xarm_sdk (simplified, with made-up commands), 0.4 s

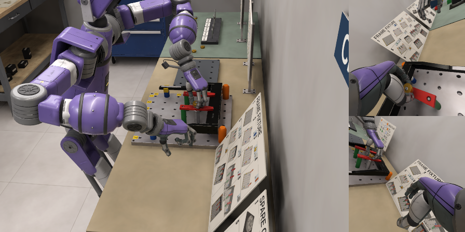R 392 -380 164, 14 10 -98, 80 57 17, 62, tips 15 8 124, 23 85 125, 6 85 126, -10 41 66. L 412 -17 104, 0 1 -100, -73 69 1, 21, tips 17 -29 124, 24 -65 125, 5 -65 125, -10 -40 61. Base. Camera 557 -1335 924, -15 82 -55, 99 14 -6
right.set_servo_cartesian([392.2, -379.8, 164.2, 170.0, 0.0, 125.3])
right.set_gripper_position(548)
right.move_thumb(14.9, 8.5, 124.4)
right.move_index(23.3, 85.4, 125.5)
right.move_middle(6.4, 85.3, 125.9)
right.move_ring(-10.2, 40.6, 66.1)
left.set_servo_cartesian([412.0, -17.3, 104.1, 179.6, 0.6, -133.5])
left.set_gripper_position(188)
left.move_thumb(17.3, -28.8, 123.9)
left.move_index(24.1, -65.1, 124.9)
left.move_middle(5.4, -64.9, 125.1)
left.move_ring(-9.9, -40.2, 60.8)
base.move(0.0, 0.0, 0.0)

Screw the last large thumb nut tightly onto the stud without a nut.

right.set_servo_cartesian([392.4, -380.0, 163.9, 170.0, 0.0, 125.3])
right.set_gripper_position(545)
right.move_thumb(14.9, 8.3, 124.5)
right.move_index(23.4, 85.2, 125.5)
right.move_middle(6.4, 85.1, 125.8)
right.move_ring(-10.2, 40.6, 66.2)
left.set_servo_cartesian([413.0, -17.0, 104.7, 179.7, -0.2, -163.1])
left.set_gripper_position(55)
left.move_thumb(18.1, -58.1, 111.9)
left.move_index(21.9, -51.1, 120.0)
left.move_middle(5.4, -48.8, 118.2)
left.move_ring(-9.9, -41.2, 57.2)
base.move(-0.2, 0.0, 0.0)
